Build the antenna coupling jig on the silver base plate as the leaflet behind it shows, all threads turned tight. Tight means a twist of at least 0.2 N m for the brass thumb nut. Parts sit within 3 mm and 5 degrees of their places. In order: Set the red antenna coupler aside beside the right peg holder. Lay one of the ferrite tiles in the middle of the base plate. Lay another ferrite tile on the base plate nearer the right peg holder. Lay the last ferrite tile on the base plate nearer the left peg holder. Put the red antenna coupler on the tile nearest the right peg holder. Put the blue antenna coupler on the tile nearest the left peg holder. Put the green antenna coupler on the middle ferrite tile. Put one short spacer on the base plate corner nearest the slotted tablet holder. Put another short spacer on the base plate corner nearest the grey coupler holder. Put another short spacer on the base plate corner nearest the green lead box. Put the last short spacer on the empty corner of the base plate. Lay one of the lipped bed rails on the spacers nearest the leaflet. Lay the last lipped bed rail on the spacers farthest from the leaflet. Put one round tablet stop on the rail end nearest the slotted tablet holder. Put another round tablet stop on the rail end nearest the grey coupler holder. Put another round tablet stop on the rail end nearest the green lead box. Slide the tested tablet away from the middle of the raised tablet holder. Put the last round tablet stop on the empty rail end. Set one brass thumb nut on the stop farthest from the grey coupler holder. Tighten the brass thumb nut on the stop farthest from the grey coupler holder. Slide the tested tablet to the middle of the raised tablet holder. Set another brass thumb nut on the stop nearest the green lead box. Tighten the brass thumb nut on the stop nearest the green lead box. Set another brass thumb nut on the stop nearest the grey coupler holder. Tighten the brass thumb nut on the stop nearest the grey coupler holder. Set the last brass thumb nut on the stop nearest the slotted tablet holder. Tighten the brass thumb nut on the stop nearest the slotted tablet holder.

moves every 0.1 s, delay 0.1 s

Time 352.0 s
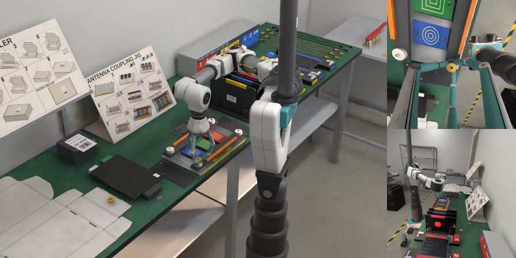C534 R504833694500600500555500416018t500485698i515503698m489513699e545761772

hold
Rt501527489i455504482m525457478
hold
Rt501528489
Rt501521492i466498487m524469484
Rt500507498i489500497m508490497
Rt500499500i500501500m499500500
Rt500499500i501501500m498500500
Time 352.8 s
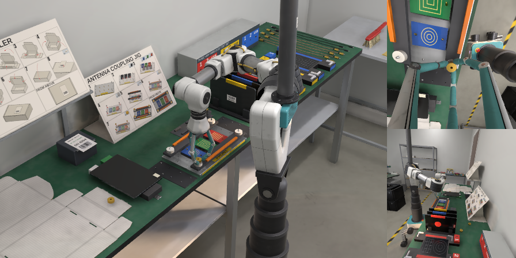C534 R504833694500600500552500415021t500483699i517502699m489514699e545761772

Rt500499500i501502500m497500500
hold
R500498499t500499500i501502500m498500500
R497491499t500498500i501503500m498501500
R492483499501499501500i501502500e497489502
R478479500501497502500i501502500m498501500e490486498
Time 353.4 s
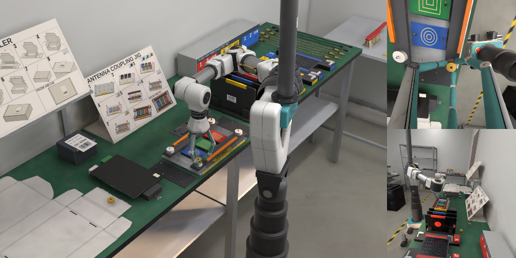C534 R504832694500600500552500414026t500480699i519505699m485514699e545761772

R462479501502496503500t500501500e482485494
R444483502503494503500t500501500i500502500m498499500
R431487503504493504500t500499500i500503500m498498500
R423492504505492505500i500503500m498497500
R419495504505492505500t500498500i500503500m498498500
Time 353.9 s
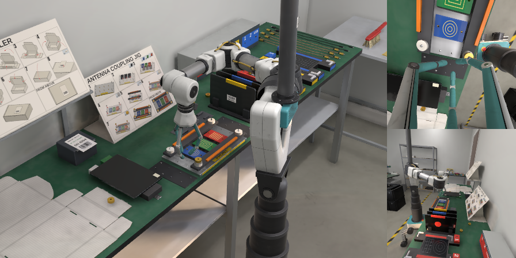C534 R484824696496600504558505418030t500479699i520509699m482513699e532755767

R418497504505491506500
R417498504505491506500
R418498504505491506500
R418499504506492506500e465490470
R418500505506492506500t500499501e465491467
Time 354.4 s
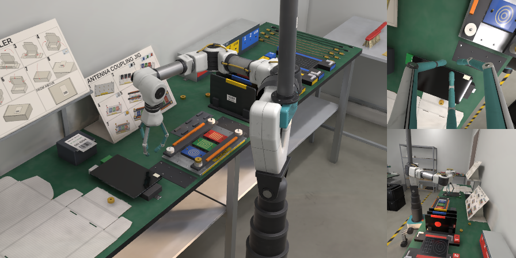C534 R453824698490599509566513426032t500478699i520511699m481512699e520754758

R419500504506492506500
R424502504505492505500
R430503504505492505500
R441506503505494504500
R453508503504495504500
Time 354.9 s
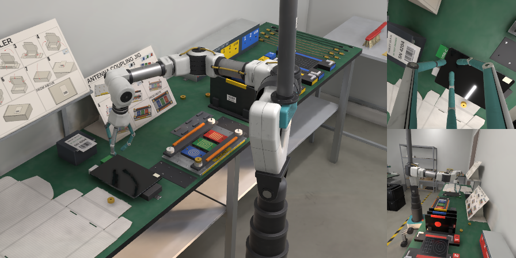C534 R420824701483598514573522435032t500477700i520511699m481512699e505751743

R466509501503496503500
R477509501502497503500
R487509500
R493508499501499502500
R498506499
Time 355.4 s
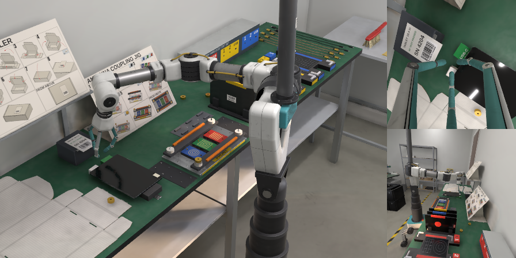C534 R405828703479596517575527440032t500477700i520511699m481512699e499752734

R500504499
hold
hold
hold
R502505498
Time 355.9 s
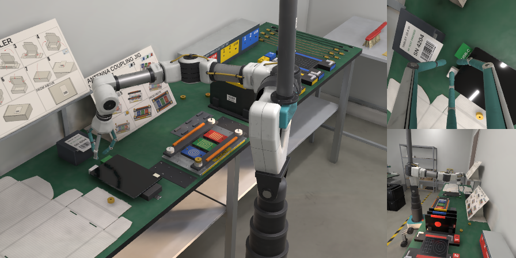C534 R405830703478596517575528440032t500477700i520511699m481512699e499753733

R503510497
R503515497
R502516498
R501514498
R501511498
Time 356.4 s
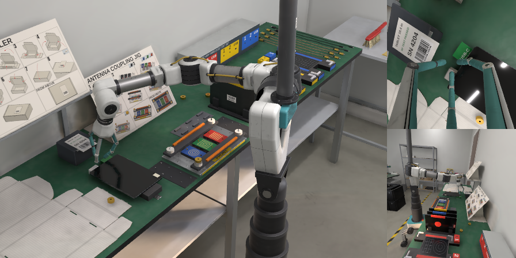C534 R405835702478596517575528440032t500477700i520511699m481512699e499755733

R503506497
R505503495
R509500493
R511499491
R513499489m500501500
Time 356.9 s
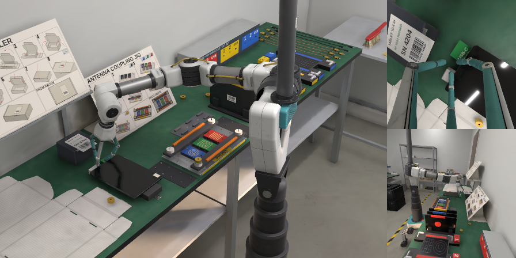C534 R407838701478596517575528440031t500477700i520509699m481510699e499757733

R514499488i499503501
R514499488
R514499488i499504501m500503501
R514499488m500504501
R514499488i500505501
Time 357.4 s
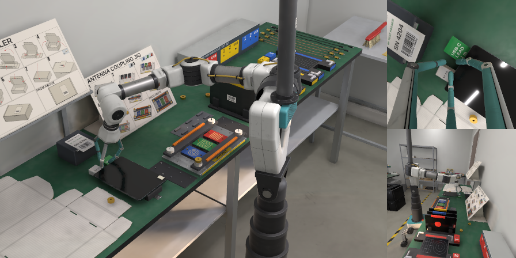C534 R412838697478596517575528440031t500477700i519509700m481510700e501757735

R514499488i500505500m500504500
R514499489
R514499488i500506500m500505500
R514499488
R514499488i501505500
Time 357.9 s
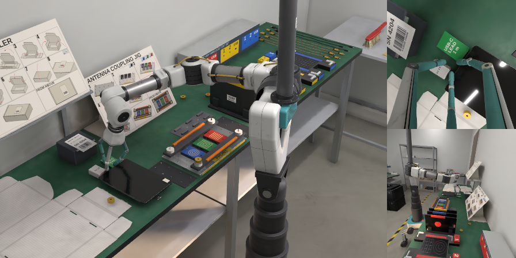C534 R416838693478596517575528440031t500477700i519511699m481511699e501757736

R514499489
R511499491
hold
Ri501504501
Rm499503501
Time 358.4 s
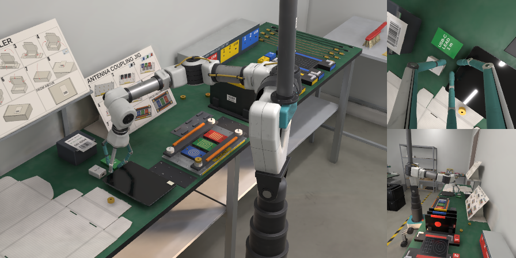C534 R420837690478596517575528440032t500477700i519512699m481512699e502757737

Ri501503501
Ri501502501
Rm499501500
Ri501501501
R500499499i501500500m499500500
R498496501
R497491501t500499500i502500500m498500500
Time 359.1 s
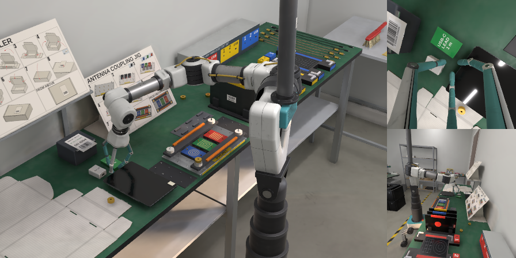C534 R420838690478596517575528440034t500477700i520513700m480513700e502757737

R497483499i501499500m498499500
R499477494m499499500
R500475482499499498500
R501476468497498495500
R502482450495497492500
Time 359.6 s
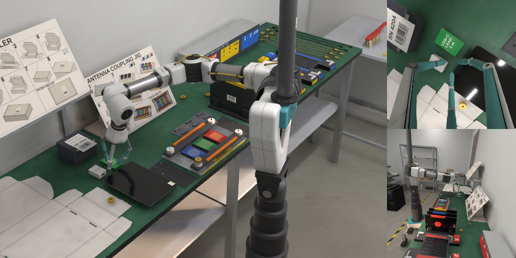C534 R420832689478596517575527440036t500476700i521513700m479512700e501754736

R503488436493497490500
R504493429493497489500
R504497430493497489500
R504500439493497491500
R503501450494497492500
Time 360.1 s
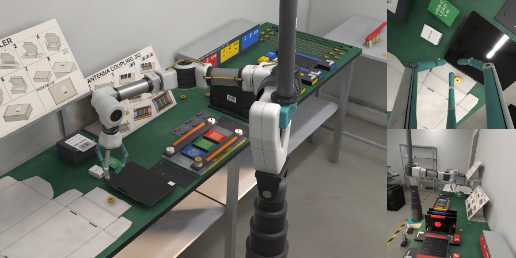C534 R421827665491599508580512442036t500476700i521513700m479512700e493754720

R503502463495498495500
R502503473497498496500
R502504482498499498500
R502504488
R501504494499500499500
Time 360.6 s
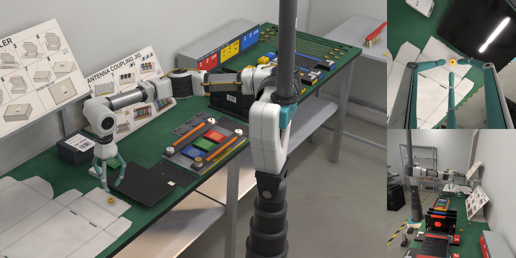C534 R422828649499600501583501444036t500476700i521513700m479512700e489756708

R501503496
hold
hold
hold
R501507499
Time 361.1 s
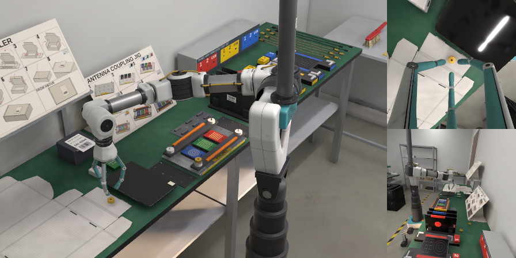C534 R422830647500600500583500444036t500476700i521513700m479512700e489756707

R501514500
R502523500
R502526500
R502526499
R501523499
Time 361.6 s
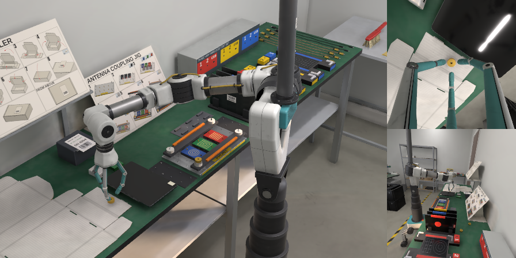C534 R423837648500600500583500444036t500476700i521513700m479512700e489760707

R501517498
R501512499
R501507499
hold
hold
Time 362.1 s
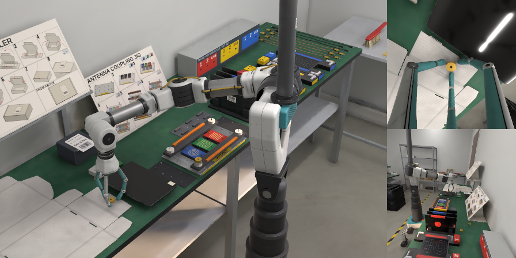C534 R423843647500600500583500444036t500476700i521513700m479512700e490763706

Rt500504500i497498500m503498500
Rt500506500i495497500m505497500
Rt500506500i495497500m505497500
Rt500506500i495497500m505497500
Rt500506500i495497500m505497500
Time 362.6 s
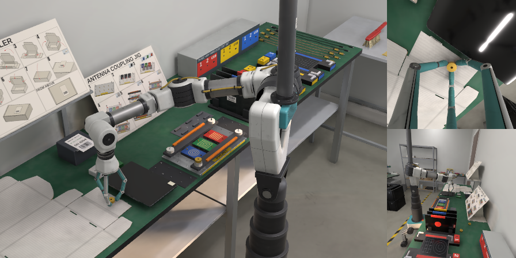C534 R423844647500600500583500444024t500482700i517510700m483510700e490763706

Rt500502499i497498499m503498499
Rt500506498i492495497m508495497
Rt500508497i489494496m510494496
Ri490494496
hold
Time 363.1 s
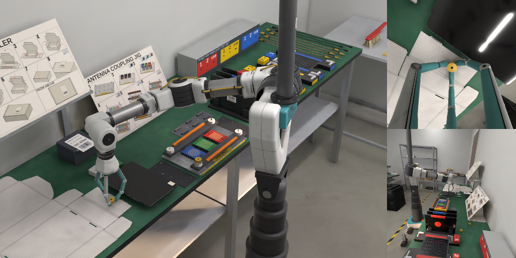C534 R423844647500600500583500444021t500484700i515509700m485509700e490763706

hold
R501492499t500507498i491495497
R501484500
R504471504
R508464508500499500500
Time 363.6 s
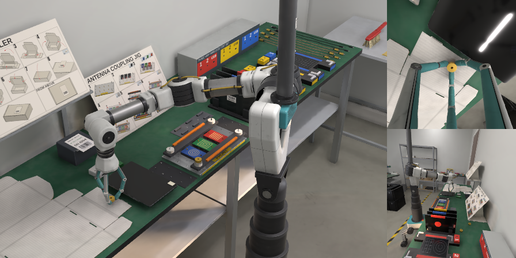C534 R423841648500600500583500444021t500484700i515509700m485509700e490763706

R510467511500494500500
R511475512500486500500
R513482515500475500500
R516484519500464500500
R520485525500454500500
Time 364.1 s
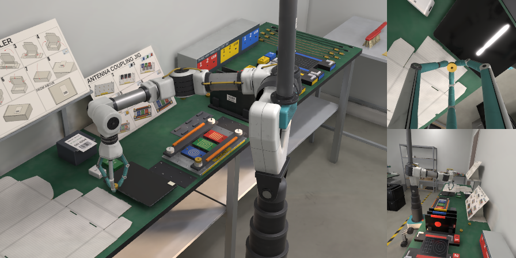C534 R427830653500600500591500460021t500484700i515509700m485509700e491757714

R524487530500448500500
R526489533501444500500i490496497
R528492535501442500500
R528494535501441499500
R528496535500442499500
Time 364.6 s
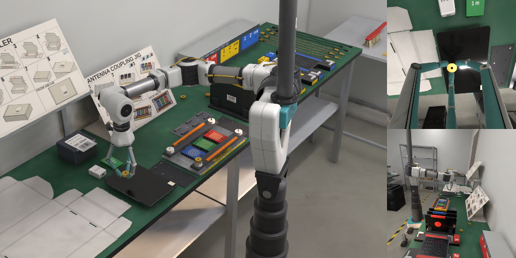C534 R437826666499600500595501533021t500484700i514509700m484509700e497754730

R528498535500442499500
R528499535500442499500
R528499535500441500500
R527498534500441500500
R527498534500441500500
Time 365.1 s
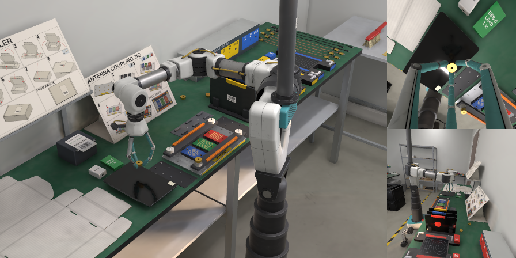C534 R448825681499600499540501592021t500484700i514509700m484509700e507753745

R528499535501441499500
R528499535501441499500
R528499535501441499500
R527499535500442500500
R527500535500442500500
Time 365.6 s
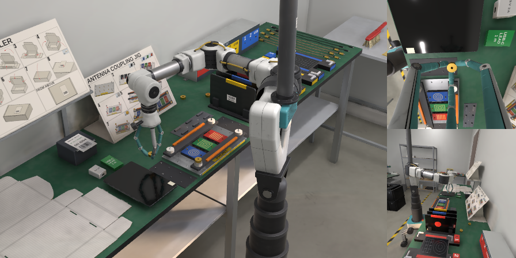C534 R460825697500600500452500588021t500484700i514509700m484509700e522751761

R528500535500442499500
R528500534500442499500
R526501532500445499500
R523502529500449500500
R519503523500458500500
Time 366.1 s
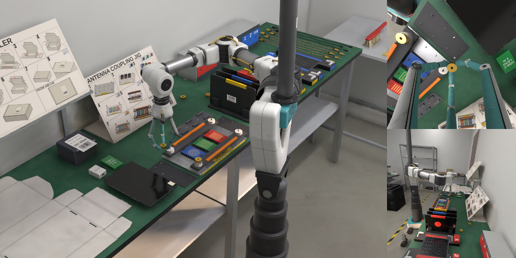C534 R471826711500600499404500528021t500484700i514509700m484509700e537750770

R515503518501468500500
R510503511501478499500
R507502507501486499500
R504502503
R502502501
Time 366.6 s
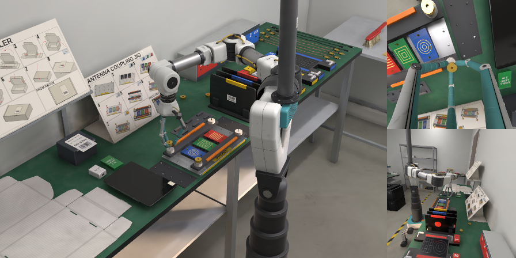C534 R475827716501600500400501496021t500484700i514509700m484509700e542750773

hold
Rt500506498i491495497m511495496
hold
hold
R501500499500500501500
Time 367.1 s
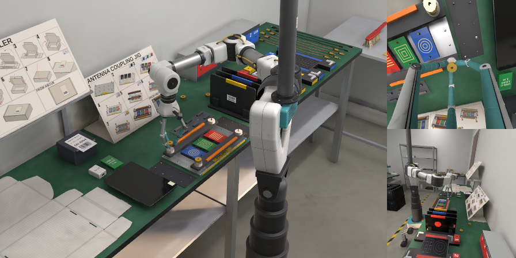C534 R476828717501600500400501495021t500484699i515509700m485509700e543750773

R502502498
R502504498
R502504498
R501504499
R501504499
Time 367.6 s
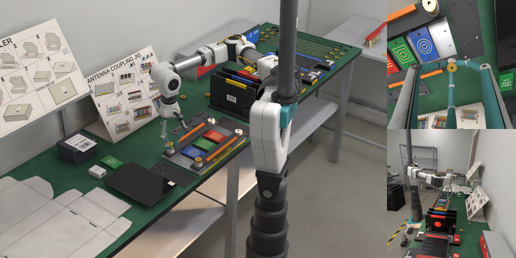C534 R476830716500600500400500495021t500484699i515509700m485509700e543750773

R501504499
R501504499
hold
hold
hold
